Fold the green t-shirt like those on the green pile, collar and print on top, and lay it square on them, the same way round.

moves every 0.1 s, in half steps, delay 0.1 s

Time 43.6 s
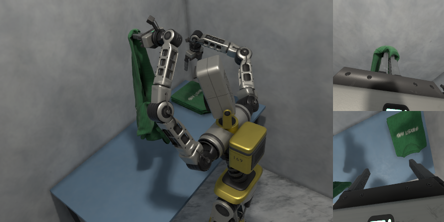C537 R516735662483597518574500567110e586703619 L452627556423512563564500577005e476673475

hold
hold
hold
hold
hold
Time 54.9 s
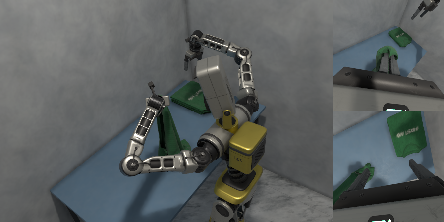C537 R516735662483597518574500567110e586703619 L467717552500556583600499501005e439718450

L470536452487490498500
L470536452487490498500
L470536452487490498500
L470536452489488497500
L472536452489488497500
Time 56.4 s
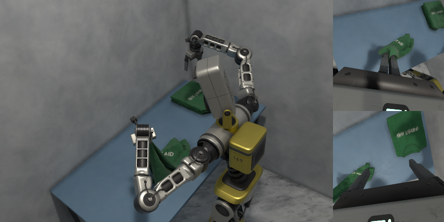C537 R516735662483597518574500567110e586703619 L443748513484580557595497531005e454735417

L469536451487488498500
L471534450489488497500
L472534452489490497500
L472536452487490498500
L472536452487488498500
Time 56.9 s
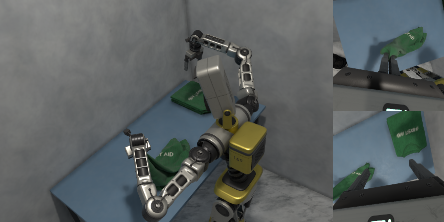C537 R516735662483597518574500567110e586703619 L435757499482587546592498540004e461738410

L472532454489488497500e518510484
L484520471e510508491
Le501504498
hold
L500498500498498501500
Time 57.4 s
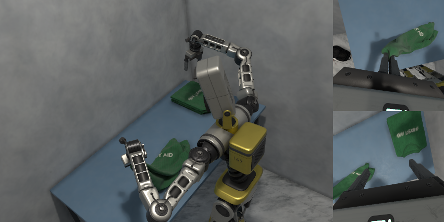C537 R516735662483597518574500567110e586704619 L431763492481590539589499546004e465740407

hold
hold
hold
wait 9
R498506494501496502500 L501480516505494505500
R497512488503492503500 L502460530509488510500
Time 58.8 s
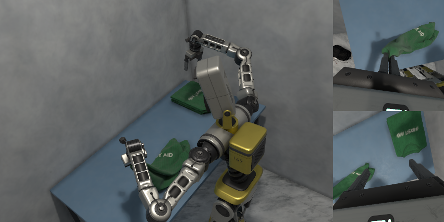C537 R516735662483597518574500568110e586704619 L431763492480590539588500547004e465740408

R496514487504490505500 L504452536511486509500
R496514487504490505500 L502452537511488509500
R494512485504490505500 L502452535512488511500
R494514485503490503500 L502452535512486511500
R496514485503490503500 L504452534511486509500e471480531
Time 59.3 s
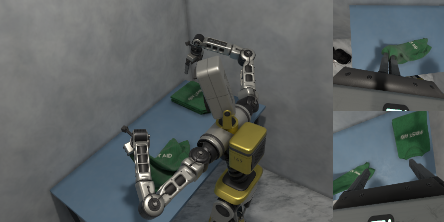C537 R515738658477595520567501574110e591707620 L431750502466583544582503557004e458737413

R496514487502490506500 L504452534509488510500e472476533
R496514487502490506500 L504452534510488512500e474474532
R496516487503490503500 L502452535512486511500e473476537
R494514487503492503500 L502452535511486509500
R494512487504492505500 L502452535511488509500
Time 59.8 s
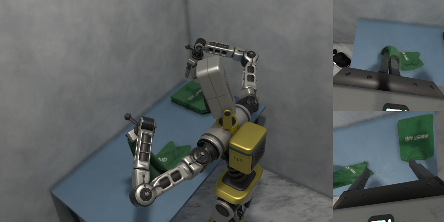C537 R514742654472594520560501580110e595709620 L432736511453575547574505567004e450731422

R496514487504490505500 L504450534512488511500
R496514485504490505500 L504450534512486511500
R496514485501490504500 L504452534510486512500
R496514485501490504500 L502452535509488510500
R496514487504490505500 L502450535511488509500
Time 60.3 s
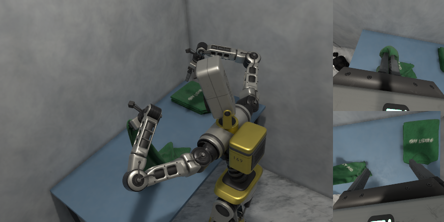C537 R512746650466592520553501585110e598713621 L433723521440565547565505576004e444723435

R496512487504490505500 L503452532512488511500
R496512487503490503500 L505452532512486511500
R494514485503490503500 L504452534512486511500
R494514485504492505500 L504450534510486512500
R496514487502492506500 L503450532509488510500e506458542
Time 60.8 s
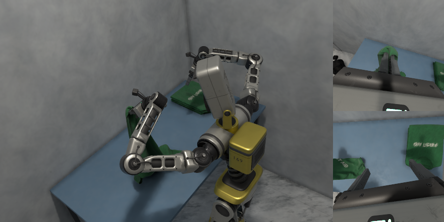C537 R511750646460590520544500590110e601716621 L433710530429554545555502584004e441714448

R498514486502490506500 L505450532511488509500e515452531
R495514483504490505500 L504450528512486511500e518452528
R494516473503488503500 L503448512508484512500e523452521
R493516462502488506500 L502444491503482512500e527450509
R494516456500488506500 L501442481501480510500e534450503
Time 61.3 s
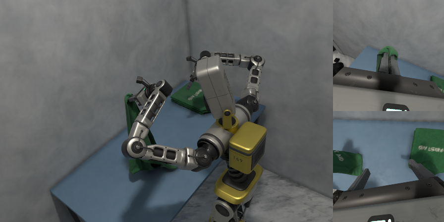C537 R510753642455587518536500593110e605719621 L434698536420544540545500590004e445702457

R491516455500486506500 L500442479501478512500e538450502
R492518457500486506500 L501442481501478512500e538452502
R492518457500488508500 L501442481501478512500e540454501
R494518456500488508500 L501444481501478510500e542456501
R494518456502486506500 L501442481501480510500e542458503
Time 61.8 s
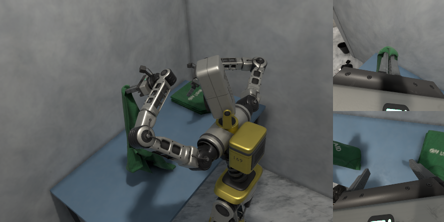C537 R507759628447584512524501597110e608722621 L434680531409534521524503597004e455688458

R494518456502486506500 L501442481501480512500e538466508
R491516455500486506500 L500442479501478512500
R492516457500486506500 L503442480501478512500
R492516457502486506500 L503442480501478512500
R494518456500488506500 L503442480501480512500
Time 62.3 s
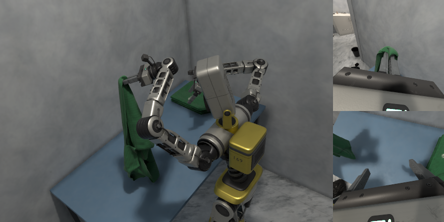C537 R505763616441580506511501599110e609725620 L435665525403525503504504600004e465679461

R493516454500488508500e504502499 L503442480501480512500
R493518454500486508500e502498499 L503442480501478512500e538476516
R494516456502486506500e498500501 L503442480499478513500e542476515
R494518456502486506500 L503442480499480513500e538480518
R493518454500486506500 L503442480501480510500e535482521
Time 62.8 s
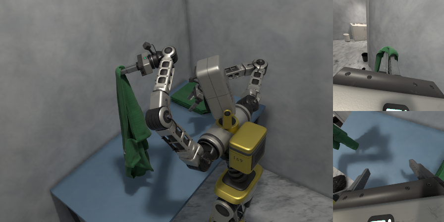C537 R504768604436576499499500600110e610726621 L435649520402515484484502599004e474673465

R493518454500488506500 L505442480501478512500
R495516460500488506500 L505446482501480512500
R497508474 L504466491500488508500
L501488498
hold
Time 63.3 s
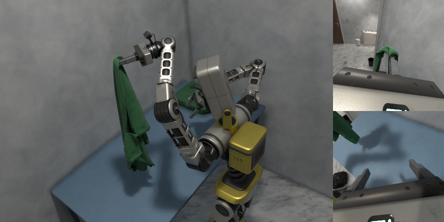C537 R502772595432573493489500599110e608726621 L436637516405507469469500595004e482670471

hold
R501500502
hold
R501502502
hold
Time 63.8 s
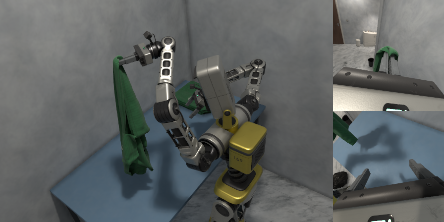C537 R502772595432573493489500599110e608726621 L436637516405507470470500595004e482670471

hold
hold
hold
hold
hold
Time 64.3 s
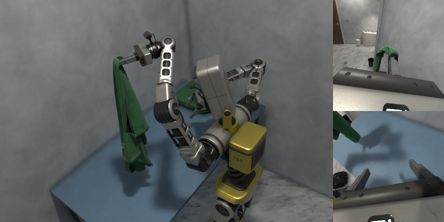C537 R502772595432573493489500599110e608726621 L436637516405507470470500595004e482670471

hold
hold
hold
hold
hold
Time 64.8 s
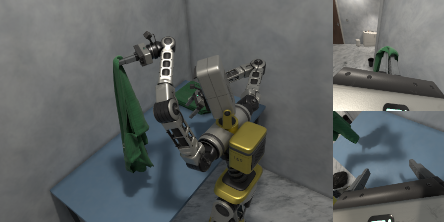C537 R502772595432573493489500599110e608726621 L436637516405507470470500595004e482670471

hold
hold
hold
hold
hold
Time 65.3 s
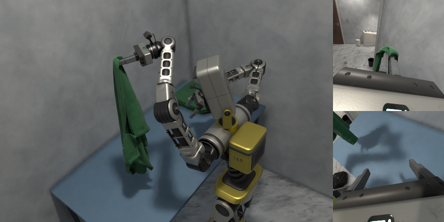C537 R502772595432573493489500599110e608726621 L436637516405507470470500595004e482670471

hold
hold
hold
hold
hold
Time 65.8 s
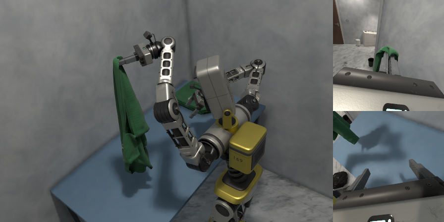C537 R502772595432573493489500599110e608726621 L436637516405507470470500595004e482670471

hold
hold
hold
hold
hold
